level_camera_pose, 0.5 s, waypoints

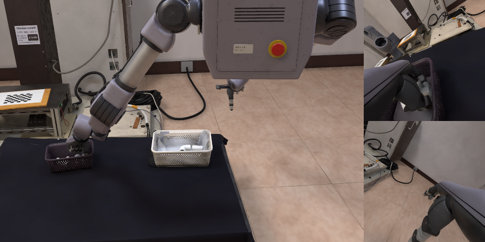R 219 782 1830, 1 96 27, 6 -27 96, 96, tips 15 -12 123, 26 105 124, 5 106 125, -16 106 122, -40 102 103. L -427 883 1490, 0 100 0, 56 0 -83, 10, tips 15 -29 124, 22 -62 125, 5 -45 63, -12 -43 56, -28 -40 51. Base. Camera 1210, -1 44 90, 100 2 0
R555695707501596527506473596096t500500500i500500500m500500500r500500500l500500500 L393721622500600500556500417010t500500500i500500500m500500500r500500500l500500500 B500500500

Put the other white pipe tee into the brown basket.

L393721622500600500556500417011t500501500i500499500m500501501l500501500
